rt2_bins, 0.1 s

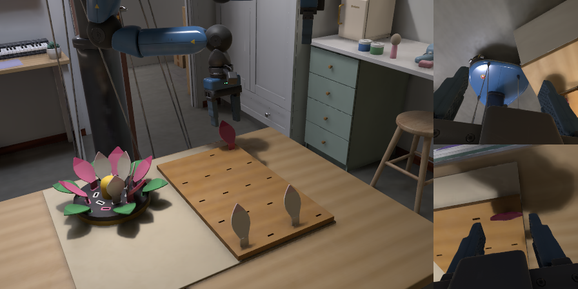R 357 -241 101, 9 -12 -99, 77 64 -1, 60. L 571 22 280, 0 0 -100, 0 -100 0, 94. Base. Camera 553 -1325 581, -18 87 -45, 98 19 -3

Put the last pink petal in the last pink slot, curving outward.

0 128 128 125 128 127 128 92 128 128 128 128 128 128 0 128 128 128
